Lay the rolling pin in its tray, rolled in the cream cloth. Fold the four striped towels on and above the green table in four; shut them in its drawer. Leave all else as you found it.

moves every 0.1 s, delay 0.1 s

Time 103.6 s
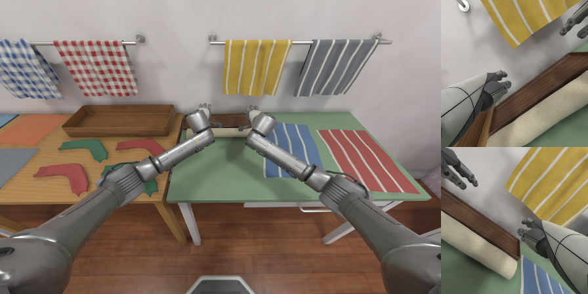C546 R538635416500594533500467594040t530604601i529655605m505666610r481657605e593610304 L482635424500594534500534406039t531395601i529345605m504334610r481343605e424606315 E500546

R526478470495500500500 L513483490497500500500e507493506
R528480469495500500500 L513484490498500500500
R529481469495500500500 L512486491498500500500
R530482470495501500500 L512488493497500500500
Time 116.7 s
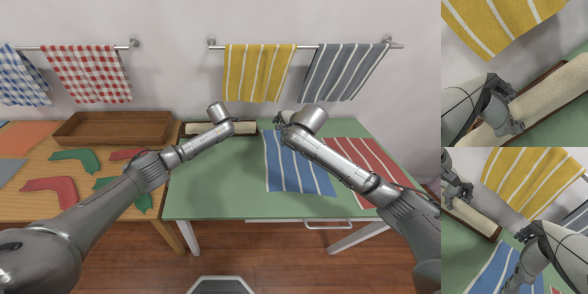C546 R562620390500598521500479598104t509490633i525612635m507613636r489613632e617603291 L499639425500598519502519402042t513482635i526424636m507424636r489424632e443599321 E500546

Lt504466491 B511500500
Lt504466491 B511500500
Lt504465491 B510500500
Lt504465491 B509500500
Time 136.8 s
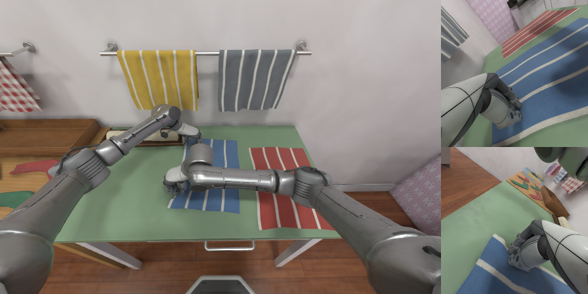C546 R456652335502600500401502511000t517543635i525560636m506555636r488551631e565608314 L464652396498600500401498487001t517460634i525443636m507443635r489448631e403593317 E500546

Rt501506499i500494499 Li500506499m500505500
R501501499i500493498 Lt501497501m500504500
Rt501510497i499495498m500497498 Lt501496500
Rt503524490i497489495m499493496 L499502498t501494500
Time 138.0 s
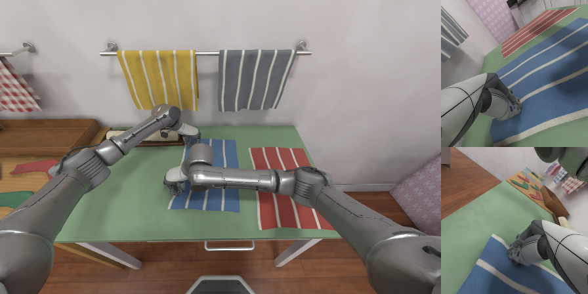C546 R456652335502600500401502511000t519552634i526558636m507546633r488551631e565608314 L464652396497600500401497487000t519449633i526445636m505456631r489449631e403593317 E500546

Rt504532482 Lt504468482
Rt504532482 Lt504468482
Rt504532482 Lt504468482
Rt504532482 Lt504468482
Rt504532482 Lt504468482
Rt504532482 Lt504468482
Rt504532482 Lt504468482
Rt504532482 Lt504468482
R500501499t504532482 Lt504468482
Rt504532482 Lt504468482
Rt504532482 Lt504468482
Rt504532482 Lt504468482
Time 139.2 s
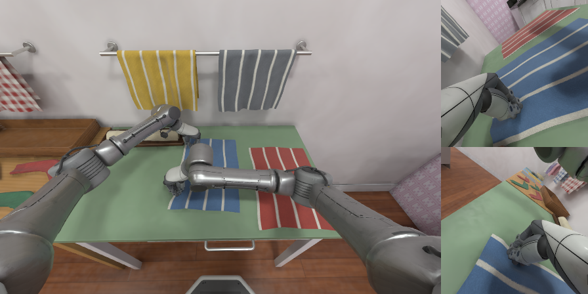C546 R456652335502600500401502511000t519552634i526558636m506544632r488551631e565608314 L464652396497600500401497487000t519449633i526445636m506458631r489449631e403593317 E500546

Rt504532482 Lt504468482
R501501500t504532482 Lt504468482
Rt504532482 Lt504468482
Rt504532482 Lt504468482
R501501499t504532482 Lt504468482
Rt504532482 Lt504468482
Rt504532482 Lt504468482
Rt504532482m499497498 Lt504468482
Rt504532482 Lt504468482
Rt504532482 Lt504468482
Rt504532482 Lt504468482
Rt504532482 Lt504468482
Rt504532482 Lt504468482
Rt504532482 Lt504468482
Rt504532482 Lt504468482
Rt504532482 Lt504468482
Rt504532482 Lt504468482
Rt504532482 Lt504468482
R502499499t504532482 L501500499t504468482
R503496499500499501500t504532482 L503497498t504468482
R504492499500499502500t504532482 L504493498500500501500t504468482
R505490499500500502500t504532482 L505490498500500502500t504468482
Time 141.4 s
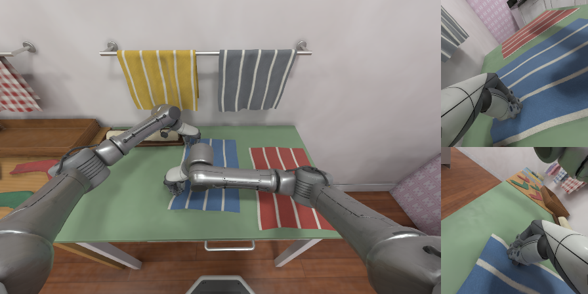C546 R457651335501600500401501511000t519553634i526558636m506544631r488551631e567608314 L465651395497600500401497487000t519449633i526444636m506458631r489449631e403592316 E500546

R506489498500500502500t504532482 L505488499500500502500t504468482
R506490499500500502500t504532482 L505489499499500502500t504468482
R505490499500500502500t499493501i499497499m500511504r500504500 L505489499t499505501i499500500m500488505r500496500
R504490499501500502500i499498499 L506490498500500501500t499506501
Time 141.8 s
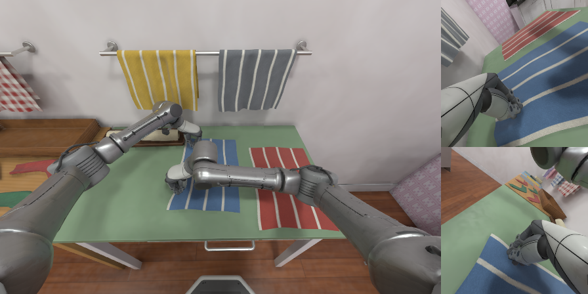C546 R459647334498600500401498511000t519553634i526559636m506544631r488551631e570607314 L466647395494600499401494487000t519449633i527444636m506458631r489448631e404590318 E500546

R504492499t499492501i499498500 L505491498500500501500m500488505
R503495498500500501500t500498499i499496499m500507503 L503494498500500501500t499503500
Rt500498499 L501497499t500501499
Rt500499499m499506503 Li499503499
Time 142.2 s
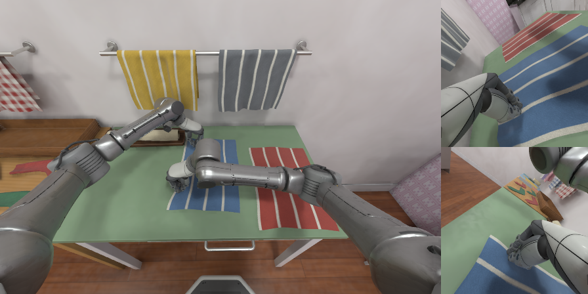C546 R460644334496600500401496511000t518549633i526558637m506549632r488555631e571607314 L467645395493600499401493487000t518452633i526443637m506451633r489445631e404589318 E500546

Rt500500499i499496499 Lt500499499
Rt500499500i499497499 L500500499t500499499i500501499m499496502
R501502500500499499500t499496501i500502500m500507502r500504501 L498502498500500499500t499503500i500497500m500494501r500496500
R501504500500498499500t499494501i500504500m500506501r500504500 L496503498501500498500t499505501
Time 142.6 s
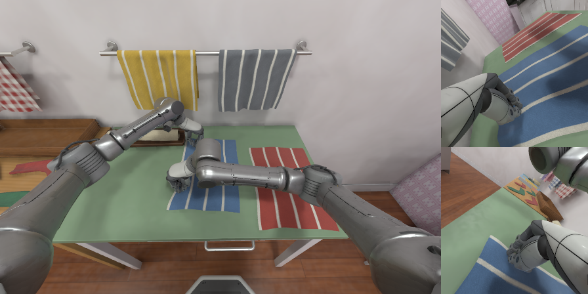C546 R460644334497600500401497511000t518546633i526557636m505554635r488555631e571607314 L467645395493600499401493487000t518454633i526443636m505446635r489445631e403589318 E500546

R501505500500498499500t498490501i501509501m501509501r500508500 L494504498501500497500t498510501i501492501m501491501r500493500
R501505499500498499500t499495500i500504500m501504500r500503500 L494504497t499506501i500496500m500496501r500496500
R501504499500497498500t499495500i499504499m501505500r500505500 L494504497500500498500t499506500i499495499m500494500r500494500
R501504499t500498500i499501499m500502500 L495504497500500497500t500502500i499499499m500498499r500498500
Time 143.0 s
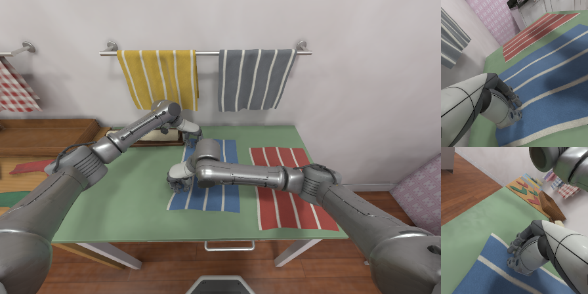C546 R460647334498600500400498508009t517538634i526563636m506562636r488562631e571606315 L465647394497600500401497487008t517462634i526437636m506438636r489438631e401591316 E500546

R501504500500498499500t499495501i500505500m500505500r500506500 L495504498501500497500t499504500i499495499m501495499r500495500
R501504499500498499500t499493500i500507500m500507500r500508500 L496503498501500498500t499506500i500493500m501493500r500493500
R501502499t499491501i500509500m501510500r500510500 L498501498t498509500i500490500m500490500r500490500
Rt498490500i499510500m501511500r500511500 Lt498510500i500490500m500489500r500489500
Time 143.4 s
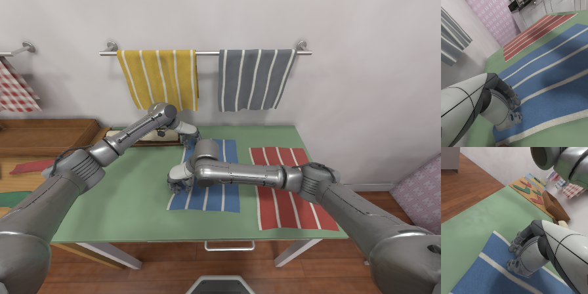C546 R460649335500600500400500504021t516532634i525569636m506569635r488570631e570606315 L463649394500600500401500487020t516467634i525431635m507431635r489431631e400593315 E500546

Rt498490500i500511500m500511500r500511500 Lt498511500i500490500m500489500r500489500
Rt498489500i500511500m500511500r500511500 Lt498511500i500490500m500489500r500489500
Ri500508500m500508500 Lt499509500i500491500m500492500r500492500
Rt499495500
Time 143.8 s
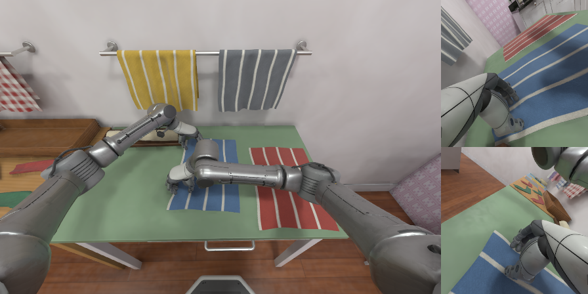C546 R460649335500600500400500504047t513519634i525583636m506583636r488584631e570606315 L463649394500600500401500487046t513480634i525418635m506417635r489417631e400593315 E500546

hold
hold
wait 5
R501501499 L500502498
R501504499 L500504498
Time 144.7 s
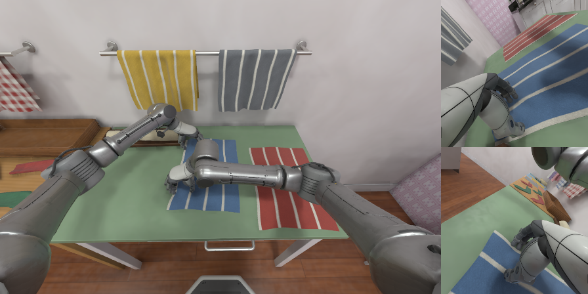C546 R460649335500600500400500504053t513516634i525585636m507586636r488586631e570606315 L463649394500600500401500487053t513484634i525414635m506415635r489414631e400593315 E500546

R501506499 L500506498
R501505499 L500505498
L501503498
R501500499501499500500
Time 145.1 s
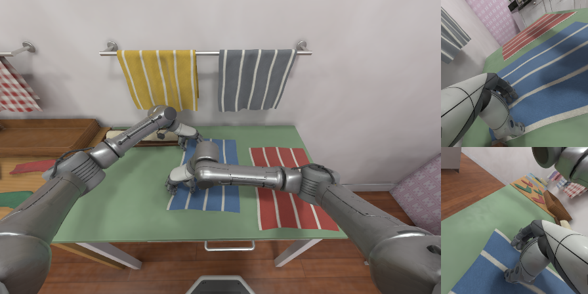C546 R460651335500600500400500504053t513516634i525585636m507586636r488586631e570607314 L462651393500600500401500487053t513484634i525414635m506415635r489414631e400594314 E500546

hold
R501500499500500500500
L500499499
L500500499
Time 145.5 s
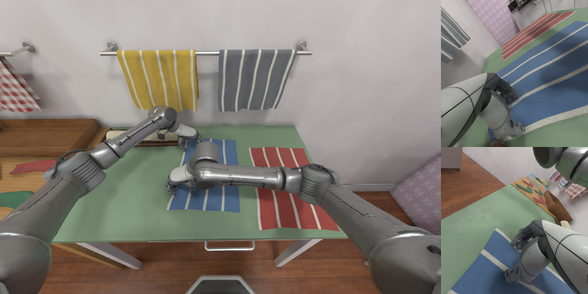C546 R460652335500600500400500504053t513516634i525585636m507586636r488586631e570607314 L463652393500600500401500487053t513484634i525414635m506415635r489414631e400594314 E500546

R501500499
R501501499 L501501499
R501502499 L501501499
hold
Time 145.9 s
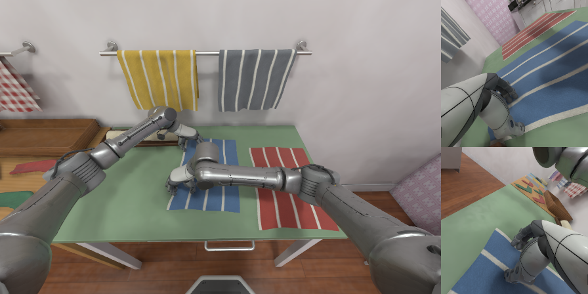C546 R460652335500600500400500504053t513516634i525585636m507585635r488586631e570607314 L462652394501600500401501487053t513484634i525414635m506415635r489414631e400594314 E500546

Ri500501500 L501502499
R501502499
Li499500500
Rm500501500
Lm500499501
Lt500499501
Ri500502500
Rt500502500i500499500m500499500r500498500 Lt500498500i500501500m500501500r500502500
R501502499t501505500i500495500m500495500r500495500 Lt501495500i500505500m500505500r500505500
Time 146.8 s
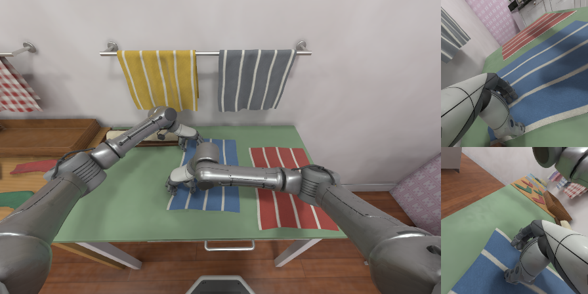C546 R460652335500600500400500504053t513516634i525585635m506585635r488585631e570607315 L462652394500600500401500487053t513484634i524415635m506415635r489414631e401594315 E500546

Rt501509500i500491500m500492500r500492500 Lt501492500i501508500m500508500r500508500
Rt502511500i500488500m500489500r500490500 Lt502489500i500511500m500511500r500510500
Rt502511500i500488500m500489500r500489500 Lt502488500i500512500m500511500r500511500
Rt500506499i500496499m500499500r500495500 L501503498t502489500i500505500m500505500r500505500
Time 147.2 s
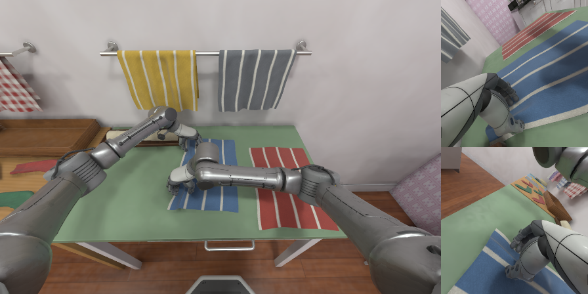C546 R460652335500600500400500504032t515527634i525575636m506574635r488574631e570607315 L462652394500600500401500487034t514476635i525425635m506426635r489426631e401594315 E500546

Rt502520494i499488497m500495498r500495500 Lt501495500i500505500m500504500r500504500
R501503499t503532488i498482494m500491497r500496500 L501502498t501494500i500503500
R501502499t503531487i498481494m500489497 Lt501487497i499507499m500504499r500505500
Rt501517493r500497500 Lt503474492i499513496m500507498r500506500
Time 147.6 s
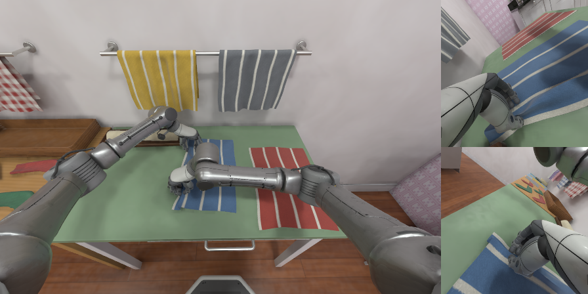C546 R460653335500600500400500504000t519549628i524563632m507566632r488568631e570607314 L462652394500600500401500487023t515470635i525430635m506431635r489430631e401594315 E500546

R501501499t499509497i499492498m500497500r500497500 Lt502475492i499514496m500508498r500506500
Rt499504500i500494499m500499501r500496500 Lt500489496i499507498m500504499r500504500
R501502499t498499502i500496500r500496500 L500501499t498501501i500501500r500503500
Rt498496502i500497500m500500501r500496500 Lt498504502i500500501m500500501r500503500
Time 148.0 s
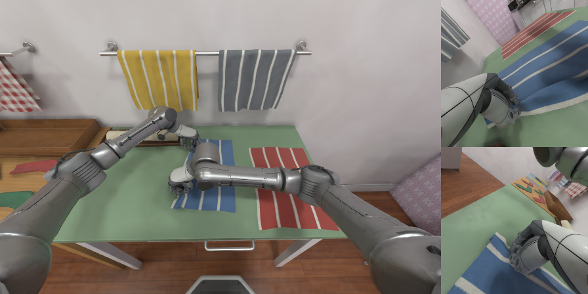C546 R460652335500600500400500504000t519549629i524562633m507563633r488564631e570607314 L462652394500600500401500487001t518454630i524438633m506436634r489436631e401594314 E500546

Rt498495502i500499500r500497500 Lt498506502i500498501
Rt498494502i500501501m500501501r500497500 L500502499t498505502i500498501r500502500
Rt498493503i501502502 Lt499504502r500502500
Rt498494503i501503502m500502502 Lt499504501
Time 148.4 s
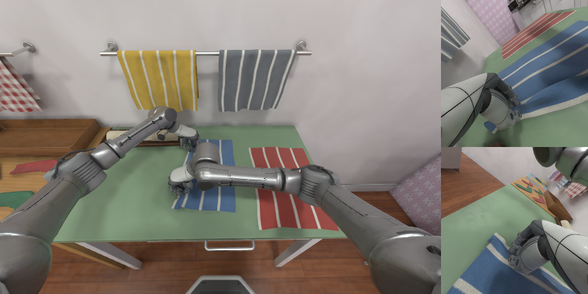C546 R460652335500600500400500504002t518543632i524560634m507563634r488560631e570607315 L462652394501600500401501487006t517459633i524438634m506437634r489440631e401594315 E500546

Rt498494502 Lt499504501i501498501
Rm500501501r500499500
Rm500500501 Lt499504501
Li500497501
Rm500501501
hold
Rt499498501i500502501m500501501 Lt499501501i500499501m500500501
Rt500508498i500496499m500498499 Lt500491497i500504499m500503499
Rt502520492i499490496m500494498 Lt502479492i499511496m500506498
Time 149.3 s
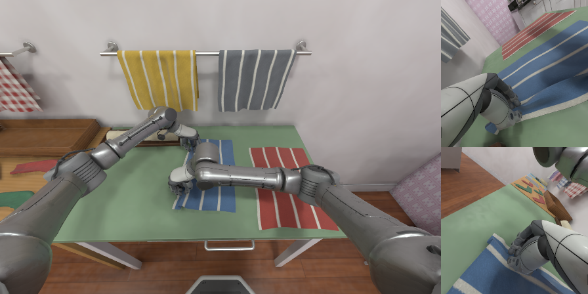C546 R460652335500600500400500504003t517543633i524560634m506563634r488559631e570607315 L462652394501600500401501487006t517460633i524439634m506437634r489440631e401594315 E500546

Rt503529485i498484493m500491496r500499500 Lt503470485i498517493m500510496r500501500
Rt502524488 Lt502474487
Rt502522488i497486494r500498500 Lt502474487
R501503498t502522489i496485494m499496499 Lt503474488m499508497r500502500
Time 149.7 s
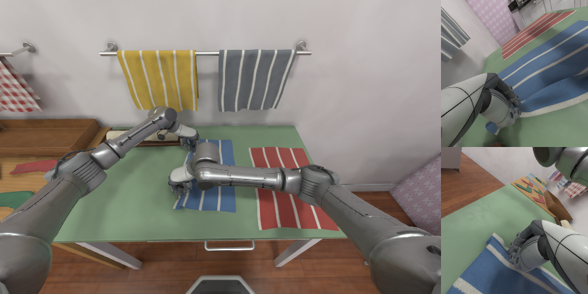C546 R460652335500600500400500504000t519551630i525558633m507556632r488558631e570607314 L462652394501600500401501487000t518455631i525441634m507440634r489441631e401594315 E500546

Rt502522488r500498500 Lt503473487i497516493m499509496
Rt502522488i497484493 Lt503473487m499509496r500502500
Rt502523488i497483493m500496499r500498500 Lt503473486i496517493m499510496r500502500
Rt502523488 Lt503473486
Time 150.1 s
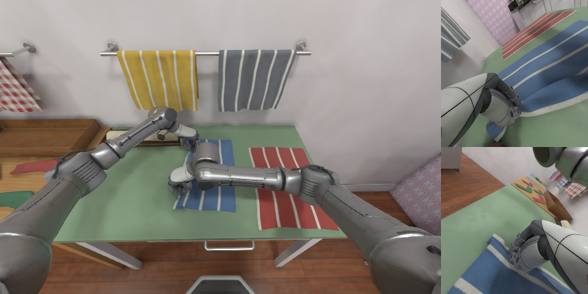C546 R460652335500600500400500504000t519551630i524558634m506554632r488556631e570607315 L462652394501600500401501487000t518454632i526441634m506440634r489443631e400594315 E500546

Rt502523488 Lt503473486
R502502500t502524487i501481492 L501501499t503473486i496518492m500510496r500501500
R504498500500500501500t502525487m500497498 L503497500499500501500t503473486
R506495500500500502500t502525487 L505494500499500502500t503472486
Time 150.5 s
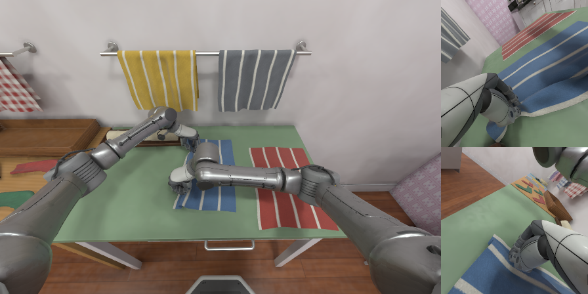C546 R461652335500600500400500504000t519551630i522560635m506554632r488555631e571607314 L463652394500600500401500487000t518454632i522440635m506442634r489445631e401594315 E500546

R506491499501500502500t502524487i499480491m500496498r500499500 L506490499500500503500t503472486i499519492
R506488498501500503500t502523487 L507488498500500503500t503472486i500520492
R505488497t502523487i497479490 L506487498500500503500t503472486r500501500
R506490499500500502500t502523488i495480491m500496499r500499500 L506489499500500503500t503472486i501521491m500509496
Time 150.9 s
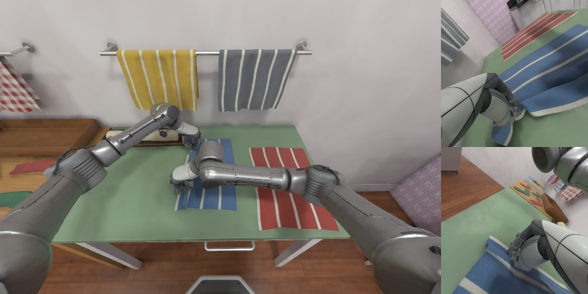C546 R463648334496600501400496504000t519553630i527559635m506552632r488554631e574607314 L465648393496600499401496487000t518453632i523439635m506443634r489445631e401592316 E500546

R505490499500500503500t502523488 L505489500500500503500t503472485r500502500
R505492499t501520489i491483493m500497499r500499500 L505491499t503472485
R503495499t501518490m500497499r500498500 L503495499499500501500t503472486
Rt501518490i491483492r500501500 Lt503472486i494520491m499510495
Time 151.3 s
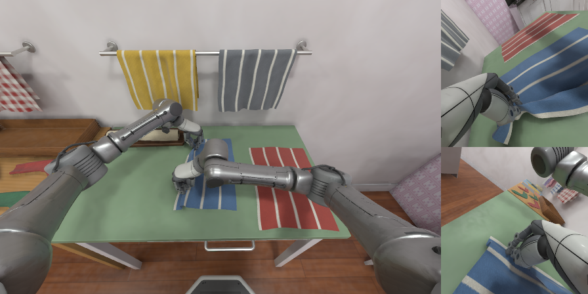C546 R464645334493600501400493504000t520559629i529559636m506550631r488553631e577606313 L466645393493600499401493487000t518452632i527440635m507442635r489447631e402590317 E500546

Rt501518489i492479490r500502500 L500499499t503472486
Rt501519489i492478490m500497499 Lt503472485i494521491m499511495r500501500
Rt502511493i494483493m500499500 Lt503472485
R499500499500500499500t502506495i494486495m500502501r500502500 Lt503472485i495522490
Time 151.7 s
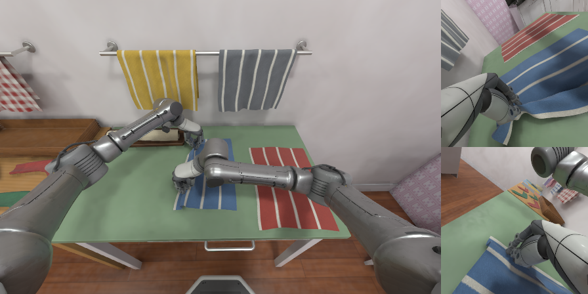C546 R464645334494600501400494504000t520559629i530557635m506549632r488555631e577606313 L466645393493600498401493487000t518452632i524439636m507442635r489448631e402590317 E500546

R497501499500500497500t499495499i496495498m500506502r500504500 Lt503472485
R496501499500500495500t497484503i496503501m500510503r500505500 Lt503472485
R495502499500500495500t496478504i499509502m501514503r500508500 Lt503471485
R496501499500500496500t496477504i499512502m500513502r500509500 Lt503471485
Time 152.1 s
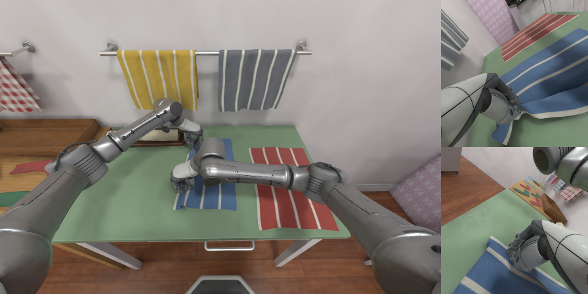C546 R463646334499600500400499504000t518546631i527560636m506558634r488561631e573605315 L466645393493600498401493487000t518452632i525439636m507442635r489448631e402590317 E500546

Rt497482502i500513501m500512501r500510500 Lt503471484
Rt498488501i499511500m500512501r500510500 Lt503471484i496523489m499512494
Rt498490500i499511499m500512500r500511500 Lt503471484
Rt499493501i499507499m500508500r500509500 Lt503471484
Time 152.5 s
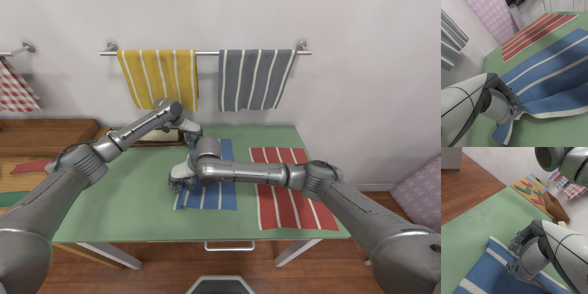C546 R462646334501600500400501504032t515526633i527575637m506574635r488574631e572604316 L466645393493600498401493487000t518452632i527440636m508442635r489448631e402590317 E500546

Lt503471485i494522490r500501500
Rt500499501i499501499 Lt503471484
Lt503471485
Ri499499499 Lt503471485
Lt503471484
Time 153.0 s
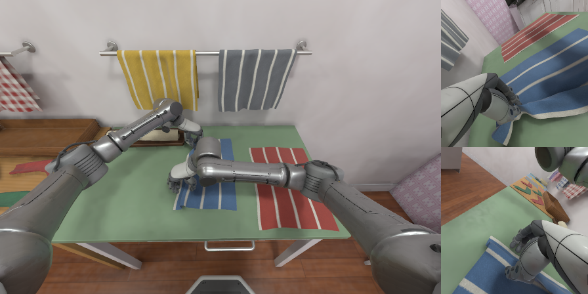C546 R462646334501600500400501504038t514523634i525578635m506578635r488579631e572604316 L466645393493600498401493487000t518451632i526440636m508442635r489449631e402590317 E500546

Rt500501500 Lt503471484
Lt503471484i495523489
Lt503471484
R500502499 Lt503471484
R500505499m500501500 Lt503471484
R500507499 Lt503471484
R499508499 Lt503471484
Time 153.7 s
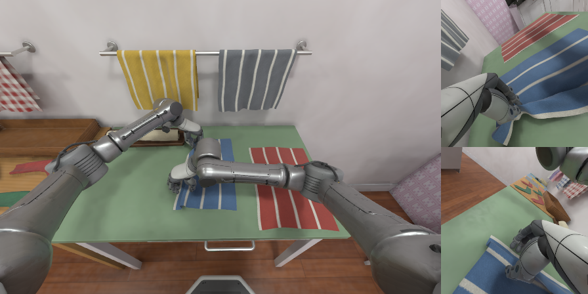C546 R462648334501600500400501504039t514523634i525578635m506578635r488579631e572605315 L466645393493600498401493487000t518451632i526440636m508442635r489449631e402590317 E500546

R499508499499500500500 Lt503471484
R499508499 Lt503471484
R500505499 Lt503471484
Lt503471484
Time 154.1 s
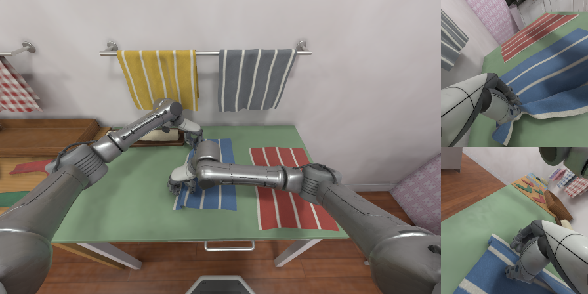C546 R461651334501600499400501504039t514523634i525578635m506579635r488579631e571606314 L466645393493600498401493487000t518451632i526440636m508442635r489449631e403590317 E500546

Lt503471484
Lt503471484
Rt500499500i500501500 Lt503471484
R500500499 Lt503471484
R500501499 Lt503471484
Lt503471484
